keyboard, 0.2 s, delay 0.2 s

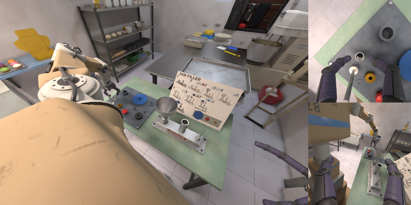R 310 342 58, -91 14 39, 36 -16 92, 126, tips 0 -74 146, 0 74 147. L -341 579 638, -6 97 25, 97 -1 25, 43, tips 0 30 146, 0 -29 146. Base. Head 54 47. Camera 1438, 0 73 69, 100 0 0

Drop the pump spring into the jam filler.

L> f5
